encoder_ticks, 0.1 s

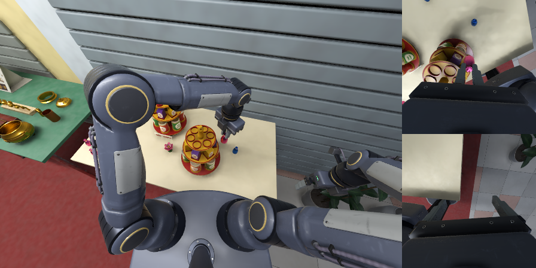R joints 10 -11 -42 129 -27 46 -33, 177 -440 221, 0 0 -100, -7 -100 0, 110. L joints -44 43 5 86 -18 67 4, 385 -107 285, 0 0 -100, -80 -61 0, 14. Torso joints 573. Base. Head 0 56. Camera 43 -2 795, 56 0 -83, 0 -100 0
2167,1919,1565,3512,1737,2577,1677,110,1550,2540,2100,3026,1846,2810,2094,14,573,0,0,2048,2048,2686

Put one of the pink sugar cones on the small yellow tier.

2167,1919,1566,3512,1737,2577,1677,110,1574,2490,2100,3013,1850,2869,2055,13,573,0,0,2048,2047,2686
